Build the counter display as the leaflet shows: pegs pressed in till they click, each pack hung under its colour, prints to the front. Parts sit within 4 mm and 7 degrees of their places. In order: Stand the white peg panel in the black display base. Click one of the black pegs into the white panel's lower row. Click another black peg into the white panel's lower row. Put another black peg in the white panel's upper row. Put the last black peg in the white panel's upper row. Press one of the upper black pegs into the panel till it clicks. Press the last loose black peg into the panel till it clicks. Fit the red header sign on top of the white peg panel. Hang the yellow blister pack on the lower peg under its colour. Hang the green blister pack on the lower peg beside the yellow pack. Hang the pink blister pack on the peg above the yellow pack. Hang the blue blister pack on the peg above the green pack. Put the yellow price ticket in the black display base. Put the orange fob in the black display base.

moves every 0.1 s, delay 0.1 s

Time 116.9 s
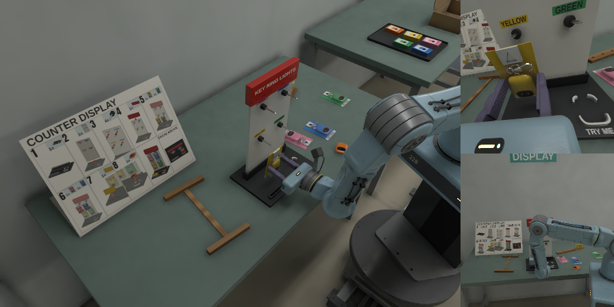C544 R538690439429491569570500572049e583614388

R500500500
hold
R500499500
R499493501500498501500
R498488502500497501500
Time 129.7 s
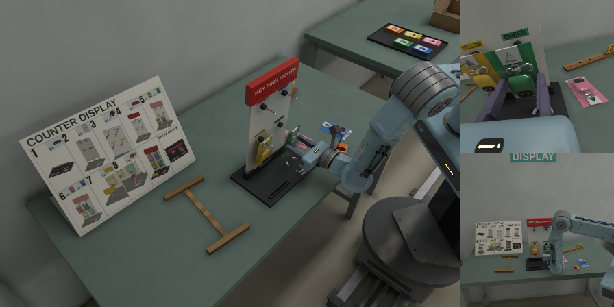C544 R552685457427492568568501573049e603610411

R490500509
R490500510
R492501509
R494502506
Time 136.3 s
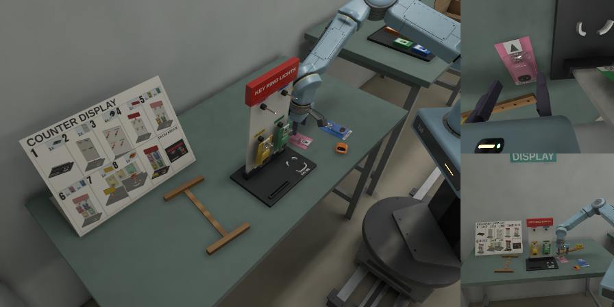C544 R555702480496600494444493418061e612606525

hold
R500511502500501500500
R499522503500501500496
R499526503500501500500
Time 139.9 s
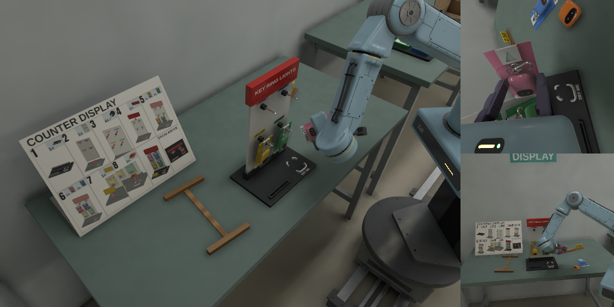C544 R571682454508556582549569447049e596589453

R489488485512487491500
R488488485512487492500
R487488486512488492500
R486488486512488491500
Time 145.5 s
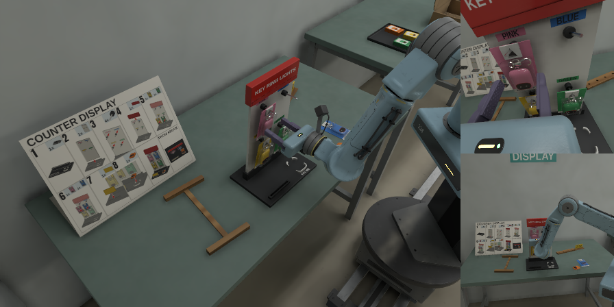C544 R537657440429495570570502571058e609587416

R509505496491502487500
R509507501489502485500
R511509502489502485500
R513510504489503485500
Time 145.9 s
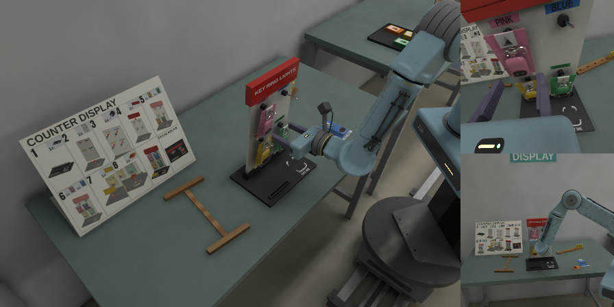C544 R542660439432518572572497569058e610579425

R515511508489503485500
R518513512489503485500
R520516516488504486503
R522517520488504487500
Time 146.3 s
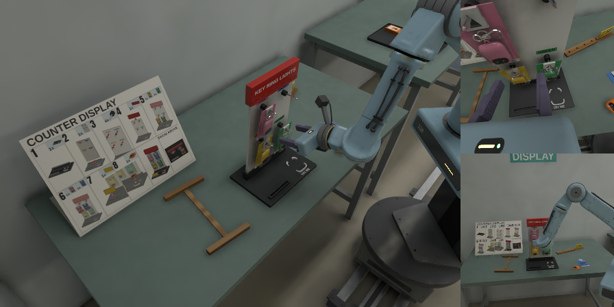C544 R549665443442543569574492567058e610572437

R525517525488504486500
R527517531487504486500e501488542
R529518535487504487500e502490545
R530518538487503487500e505490546
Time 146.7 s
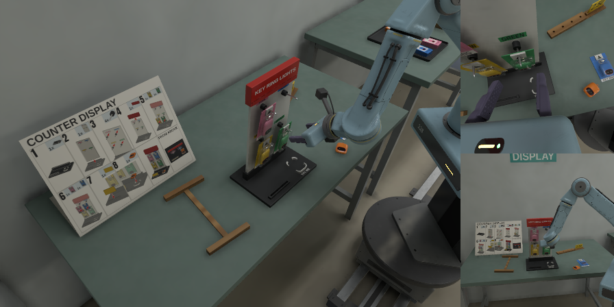C544 R559673455457566562576488564061e611567454

R530517539486502487500
R530515540486502488500
R531514540486501488500
R531513539486500488500
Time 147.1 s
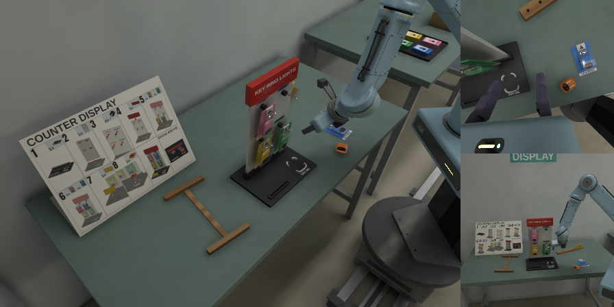C544 R572680473473583549575486565061e615564473

R532514539485500489500
R532515538485499489500e517500550
R533515537485498490500
R534518536484496490500
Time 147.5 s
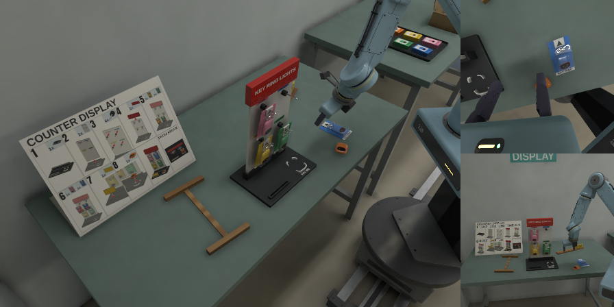C544 R586686490488595529571488569061e622563494

R534521532484494491500
R530524527486492493500
R526526520487491495500
R516525511491492497500
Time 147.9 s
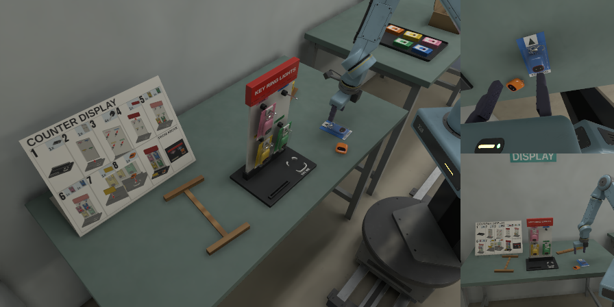C544 R599695503498600507563496578061e628570515

R506521504495495499500
R500512500
R500504500
hold
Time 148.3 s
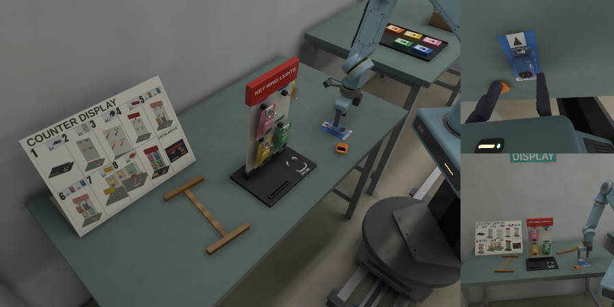C544 R602703505500600500558500581061e627575519

hold
R500504502500504500500
R500509504500507500500
R500518503500505500500e488514502
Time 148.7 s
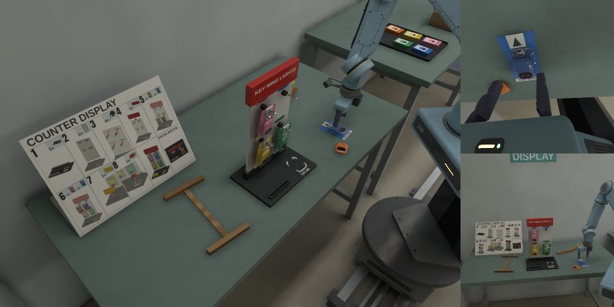C544 R602704506500600500561500579061e626576519

R500524501501502501496e484520502
R499521500e486518501
R499513499500500500496
R499506499
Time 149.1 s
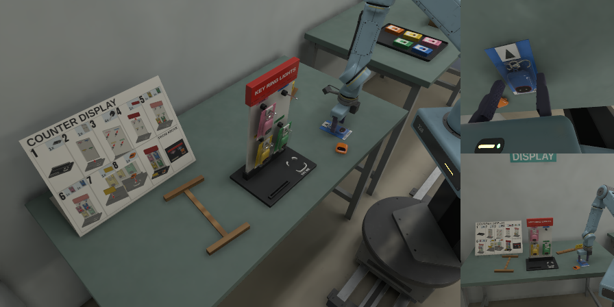C544 R602712506499600501564500577055e620583520

R499502498500500500494
R499500498
R499500499500500500495
hold
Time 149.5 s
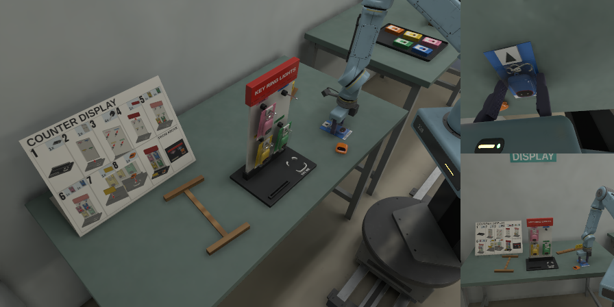C544 R601713505499600501564500577050e620584520

hold
hold
R500491500
R499482499501500500500
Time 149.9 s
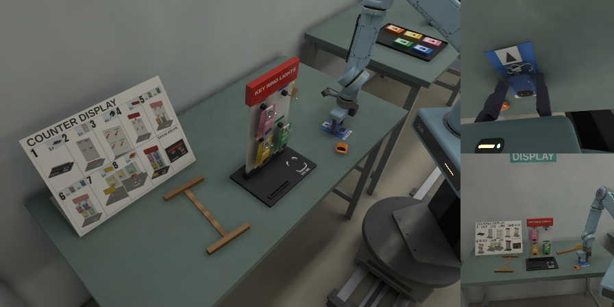C544 R601712505500600501564500577049e620583519

R496475497505503501500
R490473494510505502500
R480471486514506504500
R471472478516505506500
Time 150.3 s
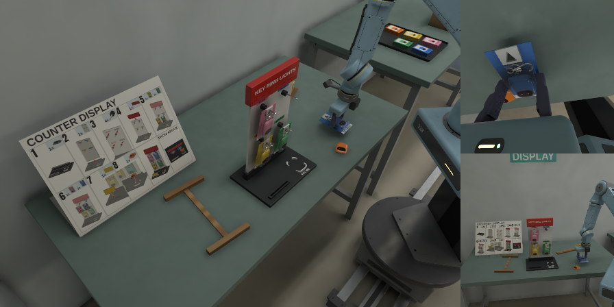C544 R596700502496599514569493572049e620572508

R467474472516504508500
R466475467517502509500
R468476464516500510500e487492454
R470478463515499511500e489495456
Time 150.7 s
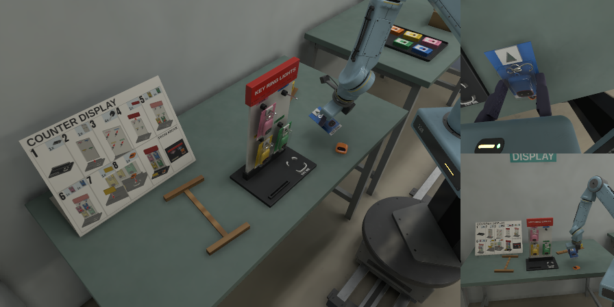C544 R583689488484592537573486567049e615567487

R473478465515498512500
R475477463515497513500
R477477464514497513500
R480478466513497513500
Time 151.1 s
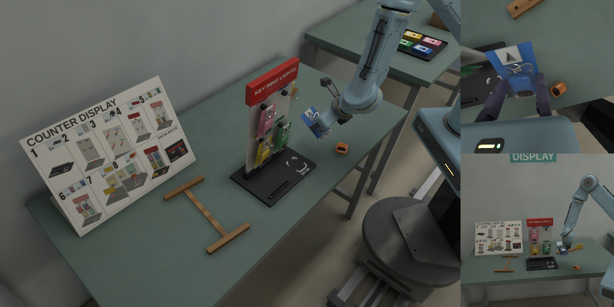C544 R572680472466577554573486566049e612565467

R482479468512497514500
R483479471512497514500
R484481476512497514500
R486484479512496514500
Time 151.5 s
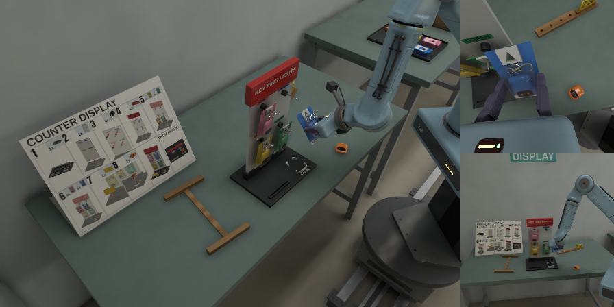C544 R565671459449558564573490567049e612566450

R488485483513496515500
R489486487512497515500
R490488490512497515500
R491490493512497515500e495517473
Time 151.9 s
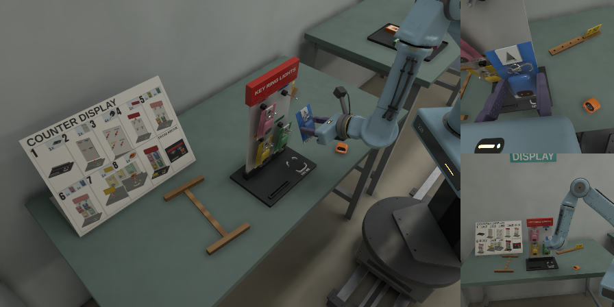C544 R560665453436533569572494569049e612571436

R491492496512498515500
R492493499512498514500
R494494500512498514500
R494494502511498514500
